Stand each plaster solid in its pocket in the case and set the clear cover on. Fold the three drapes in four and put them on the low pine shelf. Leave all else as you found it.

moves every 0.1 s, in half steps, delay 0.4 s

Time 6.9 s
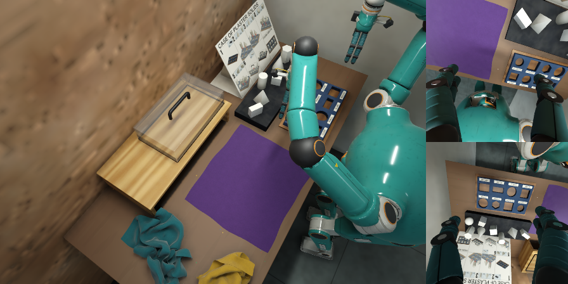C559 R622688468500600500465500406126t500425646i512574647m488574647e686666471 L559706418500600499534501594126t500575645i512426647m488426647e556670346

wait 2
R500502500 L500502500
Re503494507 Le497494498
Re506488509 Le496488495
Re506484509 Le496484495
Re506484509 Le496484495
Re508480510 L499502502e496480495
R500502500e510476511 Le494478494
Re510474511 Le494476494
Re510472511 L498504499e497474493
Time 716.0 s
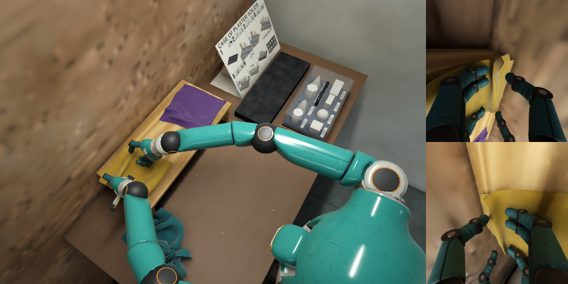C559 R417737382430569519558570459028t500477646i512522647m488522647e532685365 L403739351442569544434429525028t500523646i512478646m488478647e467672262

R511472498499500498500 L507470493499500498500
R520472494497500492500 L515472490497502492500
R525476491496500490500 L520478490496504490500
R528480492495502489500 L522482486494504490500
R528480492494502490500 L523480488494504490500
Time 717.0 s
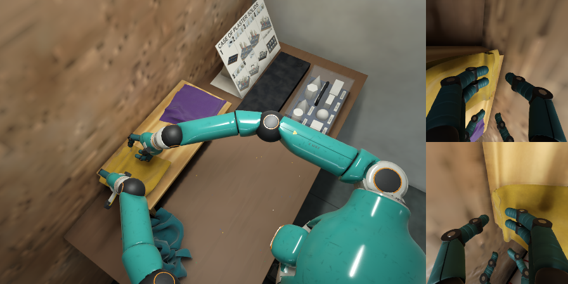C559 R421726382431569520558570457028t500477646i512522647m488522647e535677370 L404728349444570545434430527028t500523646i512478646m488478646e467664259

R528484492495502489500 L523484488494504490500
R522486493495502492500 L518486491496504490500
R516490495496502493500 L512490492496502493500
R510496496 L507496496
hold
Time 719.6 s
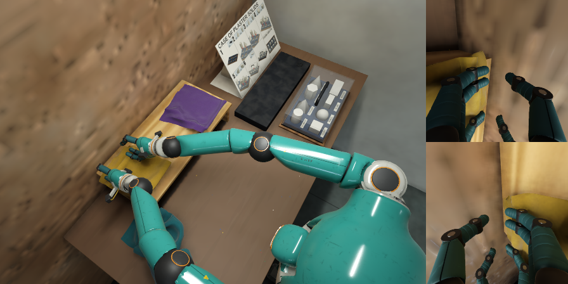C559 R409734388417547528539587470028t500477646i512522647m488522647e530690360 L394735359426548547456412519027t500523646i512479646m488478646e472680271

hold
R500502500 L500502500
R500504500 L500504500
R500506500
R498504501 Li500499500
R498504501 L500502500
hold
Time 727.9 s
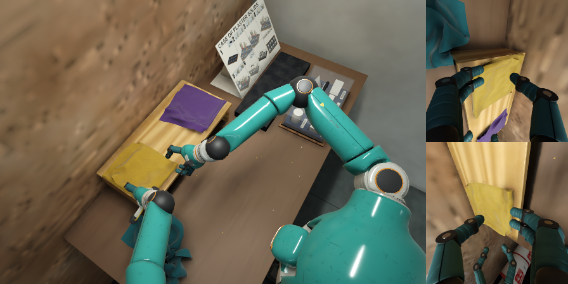C559 R459726368436575517561564453044t500469646i512531647m488530647e559664393 L429729334449578537433437540044t500531646i512470647m488470647e467650245

R569506489481496481500 L518512439482500476500
R568508487481496481500 L518516439480500477500
R568510487481494481500 L515516438482500479500
R566508488482494483500e540498515 L514514441484500479500
R556508491486496485500 L514512451486500483500
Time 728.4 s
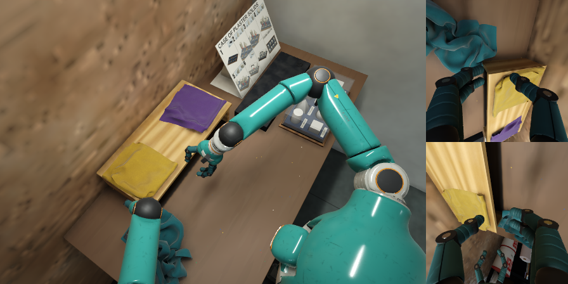C559 R477725364450587500574542447044t500469646i512530647m488530647e571660398 L434728317468592523422461548044t500531646i512470647m488470647e467647235

R541506493488498489500 L511510465489500486500
R521502496493498493500 L504504481495500492500
hold
R500502500 L500502500
hold
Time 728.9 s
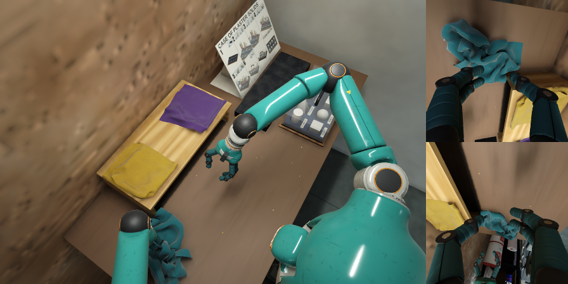C559 R495727360464592483581521445044t500469646i512530647m488530647e582660403 L439733301487599508416485552044t500531646i512470647m488470647e466649228

hold
R496504490503494501500t500504500i500497500m500497500 L495504503500496500500t500496500i500504500m500504500
R492506479506486501500t500505500i500495500m500495500 L489508505501492497500t500494500i500505500m500505500
R487510465507478500500t500505500i500495500 L483514506504488495500t500499500i500501500m500501500
R484512456509474499500t500504500i500495500m500495500 L478518507504484495500t500493498i500505499m500505499
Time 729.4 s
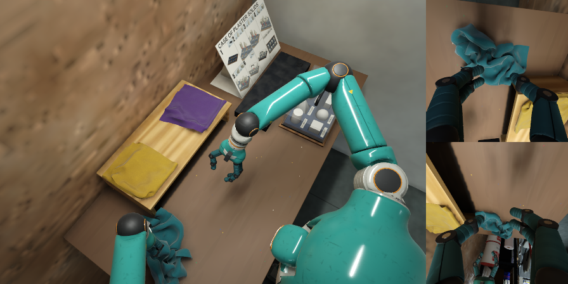C559 R498728359468592480582517445044t500469646i512530647m488530647e583661403 L440733298491599505416489553044t500531646i512470647m488470647e465650227

R483514454511470498500t500506498i500496499m500496499 L477520508503484493500t500499500i500502500m500502500e496512517
R483514454512470500500t500502500i500498500m500498500 L476518511503484493500t500495499i500504499m500504499
R483514454510470501500t500505499i500496499m500497499 L478518510506482494500t500501500i500501500m500500501
R483514454510470501500t500499501i500500501m500500501 L478520510506482494500t500501500
R483512451510470501500 L478518510504484495500i500499501
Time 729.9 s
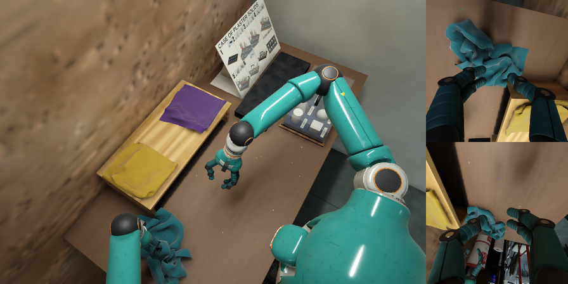C559 R495730351472594480590519462032t500475645i512524647m488524646e576661401 L436736300494600507410491543033t500525645i512474646m488475646e464652229

R483514451511470498500 L478518510504484495500
R483514454511470498500e452498466 L478520510504484495500
R483516454510472501500t500499500 L478522510504482495500
R483516454510472501500 L477520508504482495500m500500499
R484518456510470501500 L479520508503484493500
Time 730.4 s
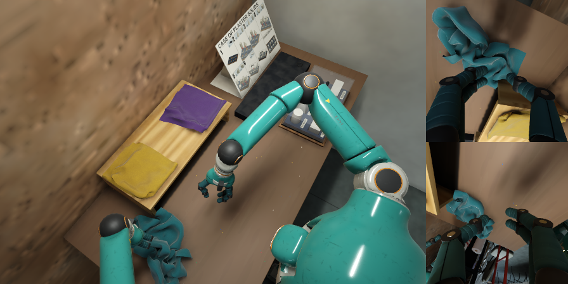C559 R490734338478596482597521492029t500477645i512523647m488523647e562663395 L429741303498600510404495528033t500525645i512476647m488475647e463657233

R482518461509470499500 L481518507504486495500
R484520463508470497500 L484516508503488498500
R485520465508470497500 L485516507502488499500
R483522466508470497500 L485516507500488500500
R482524469508470497500 L485518507501488502500
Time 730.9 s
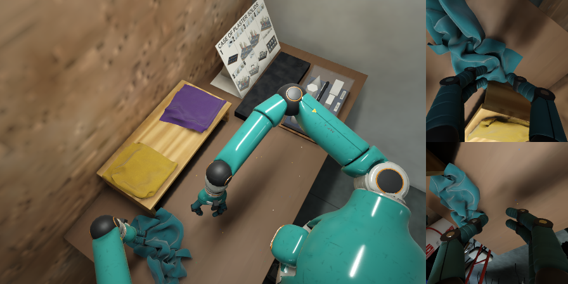C559 R486738326483598486596520522030t500476645i512523647m488523647e549664385 L423747305502599513401500512033t500525645i512475647m488475646e462664238

R482524469506470498500 L485518507503488501500
R484524468506468498500 L485516507502488499500
R484524468508468497500 L485516507502488499500
R483524466508470497500 L485518507502488499500
R483524466508470497500 L485518507502488499500
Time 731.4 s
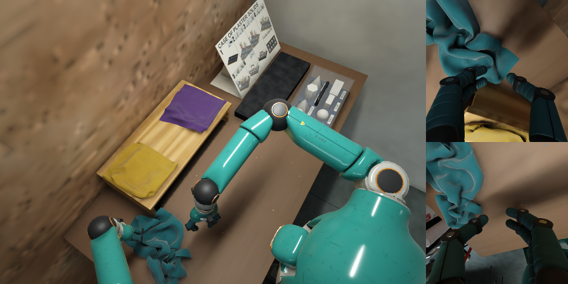C559 R481744317490599489586514550030t500476645i512523647m488523647e539669375 L419752307501599515400501501033t500525645i512475647m488475646e462669241

R484524468506470498500 L487518506500488500500
R484524468506470498500 L487518506500488500500
R482524469508470497500 L485518507502488499500
R482524469508472497500 L485516507502488499500
R487520473506476498500 L489514505502490499500
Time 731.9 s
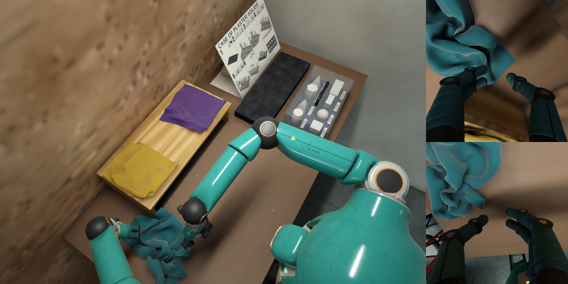C559 R476751307496600494567507574030t500476645i512523647m488523647e531674363 L415756309500599516401502489033t500525645i512475647m488475646e462674245

R490514480504482500500 L493510504501494502500
R495506492 L498504504501496502500
L498502501500498500500
hold
R500500500
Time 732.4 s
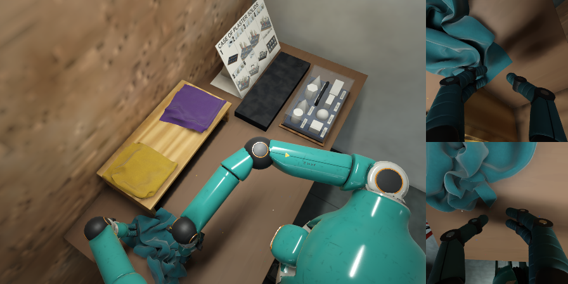C559 R472757300500600499546501589030t500476645i512523647m488523647e526679349 L412761311500599517402503479033t500525645i512475647m488475646e463679250

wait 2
R497510499t500497500i500502500m500503500 L500508500
R495522496 L499520503
R491534494t500498500 L499532506
R490542492500498500500 L499538506
R491546494 L499540503
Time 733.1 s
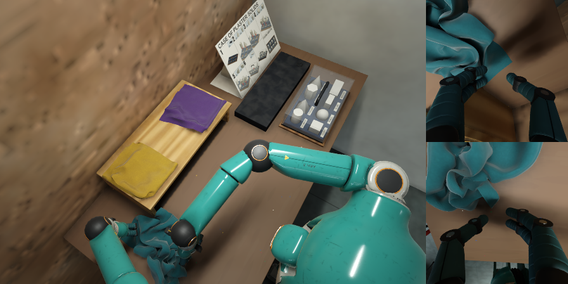C559 R472758299500600500544500590030t500476645i512523647m488523647e525680347 L412761311499599517403503478033t500525645i512475647m488475646e463680250

R493546497 L499538503
R496538500 L498528501
R498526501 L500522500
R500512500 L500510500
hold
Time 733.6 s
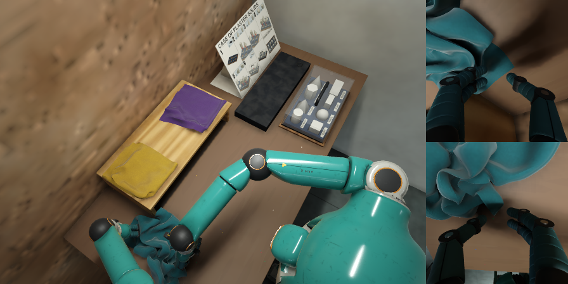C559 R470767297500600500544500590035t500473646i512525647m488526647e524687343 L412770312499599517403503478033t500525645i512475647m488475646e464687254

L500500500
hold
hold
hold
R500502500 L500502500
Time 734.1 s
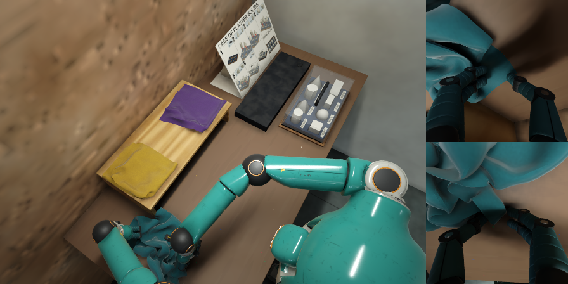C559 R469773298500600500544500590035t500473646i512525647m488526647e525691341 L412775312499598517403503478033t500525645i512475647m488475646e465691255

R500504500 L500504500
R500506500 L501506502
R500506500 L499504503
R500506500 L498504501
L500506500
R499506498 L500508500i500500499
Ri500501499
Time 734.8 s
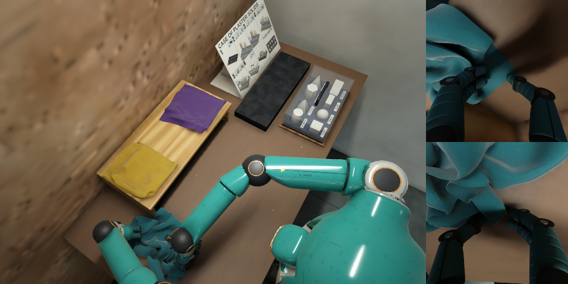C559 R469774298500600500544500590035t500473646i512525647m488526647e525691341 L412775312499599517402503478033t500525645i512475647m488475646e465692256

hold
Rm500499500 Li500500501
Rm500499500 Lt500501501
Lt500499500m500501500
Lt500495499i500503500m500504499
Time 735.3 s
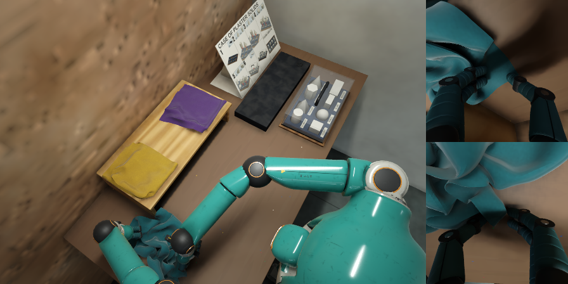C559 R469775298500600500544500590035t500473646i512525646m488526647e525692340 L412776312499598517403503478033t500525645i512476646m488475646e466693257

hold
Ri500500501 Lm500503500
R498504501 L497506499502500499500t500504501i500499501m500497501
R494504502 L497504499502500496500m500497501
R490504504 L497504499501502494500
R489504505 L497506499t500504501i500499501
R492504505 L500506500500500500500
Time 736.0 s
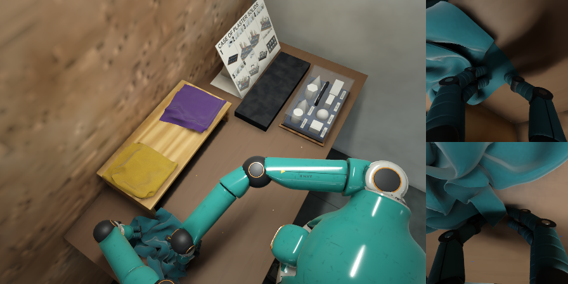C559 R469775298500600500543500590035t500473646i512526646m488526646e525692340 L412776312500598517403503478026t500521644i512476646m488479646e466693257

R495504503 L500506500t500505501
Lt500506502
Rm500500501
hold
Rm500501501 Lt500506502
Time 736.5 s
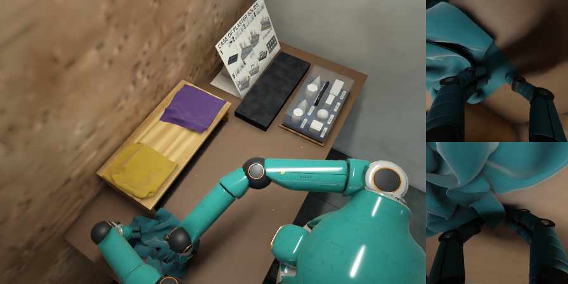C559 R468775298500600500544500590034t500473646i512525646m488525646e524692340 L412776312502598518403506478030t500523645i512476647m488476646e467695259

Ri500502501
Rt500505500i500495500m500495500 Lt500497501i500506500m500505500
L499508498t500496500
Rt500505500i500495500m500495500 Lt500495500i500506499
Rt500505500i500495500m500495500 Lt500495500i500506500m500505500
Rt500505500i500495500m500495500 Lt500495500i500506500m500505500
Rt500505500i500495500m500495500 Lt500495500i500505500
Rt500505500i500495500m500495500 Lt500495500i500506500m500505500
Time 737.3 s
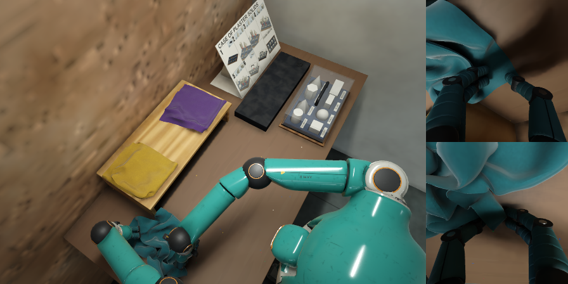C559 R468775299500600500544500590027t500477646i512522647m488522647e525692340 L411776312501598518403505478025t500522645i512479647m488480646e467695259

Rt500505500i500495500m500495500 Lt500495500m500505500
R499506498t500505500i500495500m500495500 Lt500495500i500506500m500505500
Rt500505500i500495500m500495500 Lt500495500i500506500m500505500
Rt500505500i500495500m500495500 Lt500495500i500506500m500505500
Rt500505500i500495500m500495500 Lt500495500i500506500m500505500
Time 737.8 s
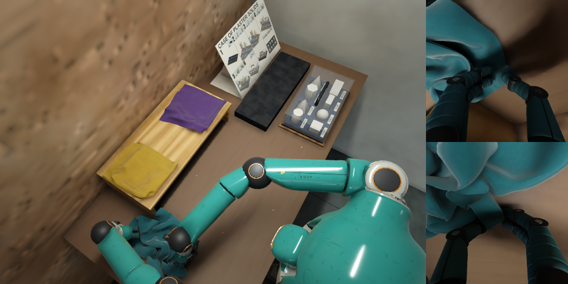C559 R468775299500600500544500590014t500485645i512516647m488516646e525692340 L412776313502598518403506478013t500515645i512485647m488486647e467695259

Rt500505500i500495500m500495500 Lt500495500i500506500m500505500
Rt500505500i500495500m500495500 Lt500495500i500506500m500505500
R501508502t500505500i500495500m500495500 Lt500495500i500506500m500505500
Rt500505500i500495500m500495500 Lt500495500i500506500m500505500
Rt500505500i500494500m500495500 Li500507499
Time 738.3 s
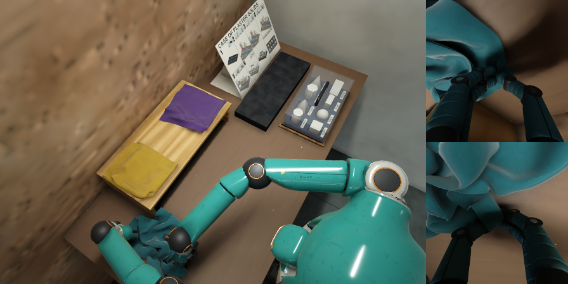C559 R467775298500600500543500590001t500491646i512509647m488509646e525692340 L412775312502598518403506478000t500508646i512490647m488493647e467695259

R499508503t500503499i500497499m500498499 Lt500498499i500505499m500503499
Rt500513493i500489495m500491495 L496510498t500488494i500510495m500510495
R501508502t500523487i500482491m500483491 Lt500479488i500517492m500517491
Rt500528483i500477488m500479489 L496508498t500473483i500522489m500522488
hold
R500504500 Lt500478485i500517491
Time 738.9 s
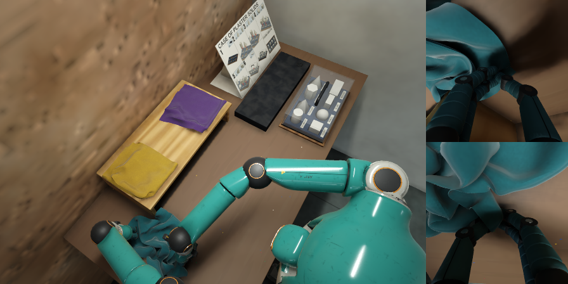C559 R467774298499600500544501590000t500494647i512506648m488505648e525692340 L412775312502598518403506478000t500505647i512493648m488496648e467695259

Lm500519489
R500506500 L499506498
hold
L500508500t500479486
hold
R500508500
L500510500
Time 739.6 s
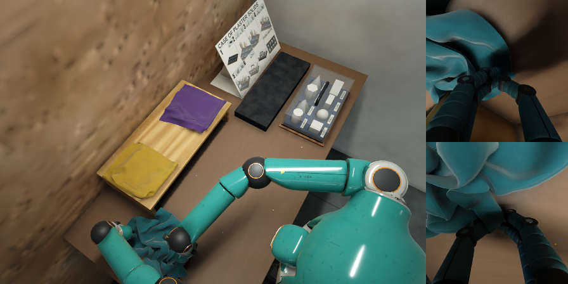C559 R468775298500600500544500590000t500497645i512505647m488502646e524692340 L411776312502598518403506478000t500499644i512499645m488501646e467695258

hold
hold
hold
L499508498
hold
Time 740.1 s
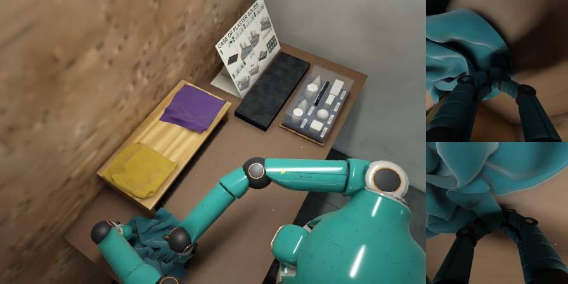C559 R468775298500600500544500590000t500497645i512504647m488502646e525692340 L412776312502598518403506478000t500499644i512499645m488502646e467695259

R500506500
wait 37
R501500502 L499500498
R504492502 L502490499
R505482504 L505474497499500503500
R507472503 L508462495t500481488i500514492m500515491
R508472502499502498500 L508462495499500503500t500487492i500510495m500510494
R509474504 L510466496t500490495i500507497m500508496
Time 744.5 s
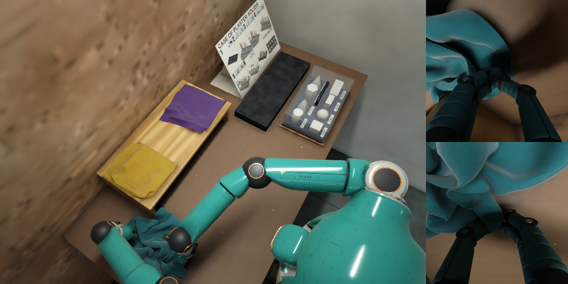C559 R468775298500600500544500590000t500497645i512504647m488502646e524692340 L412776312502598518403506478000t500499644i512499645m488502646e467695258

R505480504 L505472497t500488493i500509496m500510495
R504486502 L503480498500500500500t500485491i500512494m500512493
R503494501 L503492498t500506501i500498501m500495501
hold
Lt500505501
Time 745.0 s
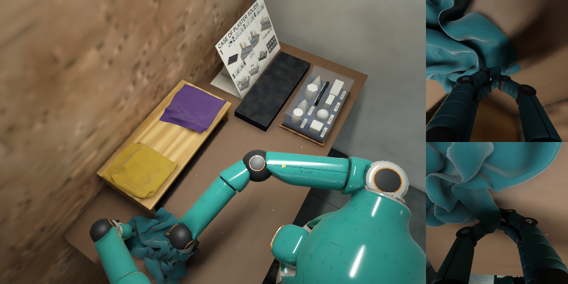C559 R469768299500600500544500590000t500497645i512504647m488502646e525687344 L413767311500598518402503478000t500499644i512498646m488501646e463683251

Lt500501500i500501500m500498500
Lt500499499i500502499m500499499
Lt500501500i500501499m500498500
Lt500503501i500499500m500496501
hold
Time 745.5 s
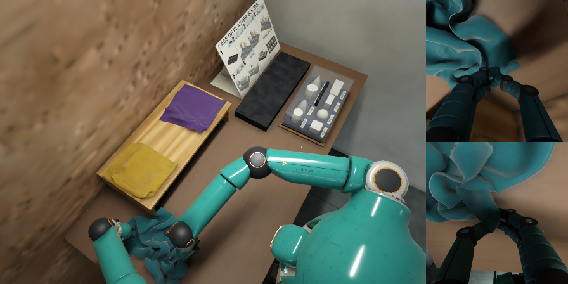C559 R470766300500600500544500590000t500497645i512504647m488502646e525686345 L414764311499598518402503478000t500502644i512497646m488499645e462680249

Lt500503500
R502502499 L500504500
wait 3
R507492507500506500500 L502492499t500506501i500496501m500493502
R514480515498512501500 L505486497498500501500t500517502i500486502m500482503
R521468522497518502500 L507478493t500524502i500479502m500471503
R527462528494522502500 L508474490t500527501i500478500m500476501
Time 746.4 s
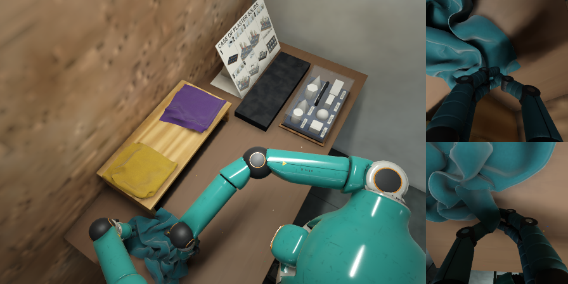C559 R470766299500600500544500590000t500497645i512504647m488502646e525686345 L414764311500598518402503478000t500503643i512497646m488499645e462681249

R532462532494524502500 L508468490i500482500m500483500
R534466535494526502500 L512470490500500500500t500509500
R535470537493526500500 L513476491t500502501
R535476537491528501500 L512482492498502501500t500499501i500498500m500499500
R536484538490530499500 L511484495496504500500
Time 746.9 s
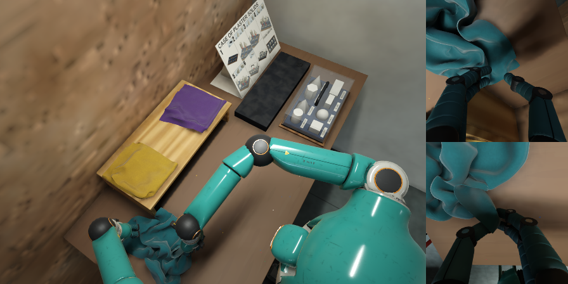C559 R474760304498600497556503583000t500497645i512504647m488502646e527680354 L415759310499598517402503478030t500525645i512480647m488476648e462676246

R539488542490530499500 L510486496496504500500m500501499
R537490543490530499500 L510488496496504500500t500499500i500501499
R539492542490530499500 L511490495496504500500
R540494543490530499500 L513490494496504500500t500499500m500501500
R541494545490530499500 L513490494497504499500
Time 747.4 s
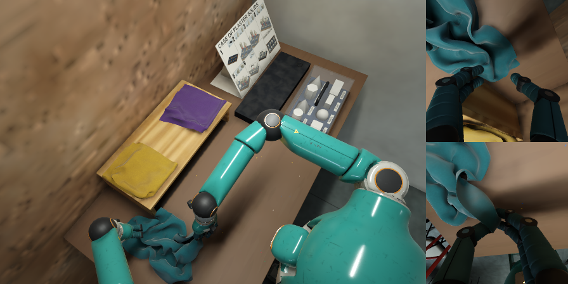C559 R484752314495599491575510565000t500498645i512504647m488502646e536674371 L418753307498599516402502480047t500533645i512469647m488468647e461669242

R540494543490530499500t500523485 L511488495497504499500
R536494541490528499500e553490542 L511490495496504500500
R530496533492524498500 L510492496497504502500
R522496524494518499500 L508496497
R512498511 L504496500
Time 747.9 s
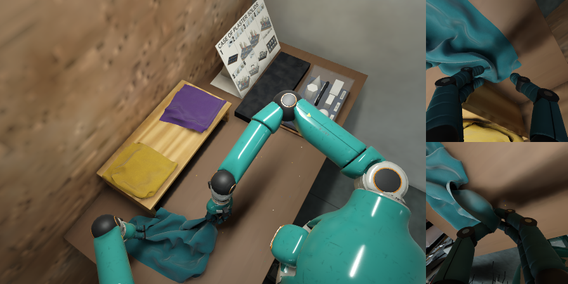C559 R495750326491598484591515540000t500499645i512504647m488503646e550672387 L421750306498599513401500483044t500532645i512470646m488470647e462666240

R502500503499502498500 L502500499499500498500
hold
R500500500
hold
hold
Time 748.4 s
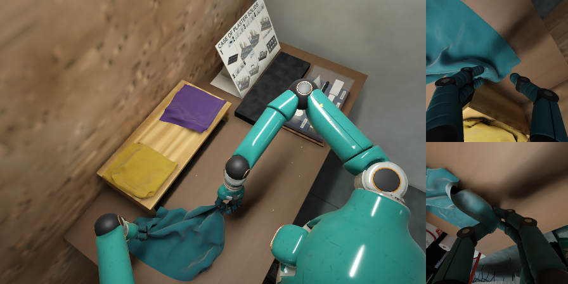C559 R502749333487597480596517521000t500499645i512504647m488503647e560670395 L423748305497599511401499486044t500531645i512470646m488470647e462663239

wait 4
L490512504t500498500i500501500m500502500
L480524506502496499500t500494499i500504500m500504499
L471538507505494497500t500498500i500501500m500502500
L464548507505492497500m500499500
L465558508505492497500m500499500
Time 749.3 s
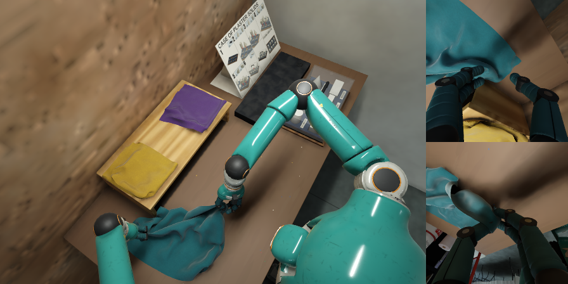C559 R502749333488597480596517521000t500499645i512504647m488503647e560671395 L423748305498599510401500486044t500531645i512470646m488470647e462664239

L468560509505492497500m500499500
L477562505t500501500
L486562504
L492552503
L497538502
